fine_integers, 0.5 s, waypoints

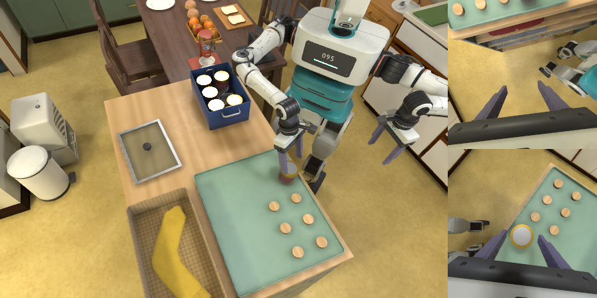R 520 73 134, 5 29 -96, 99 -15 0, 86. L 322 330 179, 0 0 -100, -64 -77 0, 84. Base. Camera 1158 180 1068, -48 -32 -82, -55 83 0
51987,7335,13356,-22194,-19157,-3335,8611,32172,32968,17857,29534,-10605,-47,8402,0,0,0

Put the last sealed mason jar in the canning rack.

52038,7305,9076,-22195,-19156,-3313,8611,32194,32951,17853,29535,-10603,-49,8402,-1,1,1
